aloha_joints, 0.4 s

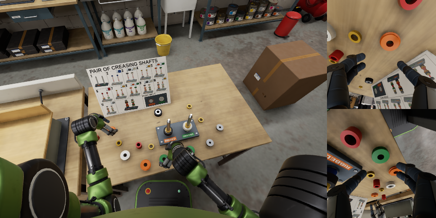R joints -46 -29 129 -24 -66 -106, 290 -8 77, 3 40 -91, -96 26 8, 67, tips 0 -43 145, 12 41 146, -12 41 146. L joints 23 -11 117 7 -66 -156, 459 309 79, 18 -33 -93, 78 63 -7, 71, tips 0 45 145, 12 -44 147, -12 -44 146. Torso joints 706. Base. Head 0 58. Camera 101 0 857, 52 0 -85, 0 -100 0
[0.396, -0.191, 2.041, 0.121, -1.144, -2.715, 0.57, 0.000, 0.045, 0.145, 0.012, -0.044, 0.147, -0.012, -0.044, 0.146, -0.810, -0.507, 2.260, -0.414, -1.159, -1.850, 0.53, 0.000, -0.043, 0.145, 0.012, 0.041, 0.146, -0.012, 0.041, 0.146, 0.706, 0.000, 0.000, 0.000, -0.001, 1.019]

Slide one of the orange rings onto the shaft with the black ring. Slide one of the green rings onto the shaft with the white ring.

[0.454, -0.170, 2.011, 0.146, -1.130, -2.759, 0.57, 0.000, 0.045, 0.145, 0.012, -0.044, 0.147, -0.012, -0.044, 0.146, -0.821, -0.503, 2.255, -0.414, -1.163, -1.840, 0.53, 0.000, -0.042, 0.145, 0.012, 0.041, 0.146, -0.012, 0.042, 0.146, 0.706, 0.000, 0.000, 0.000, 0.000, 1.019]
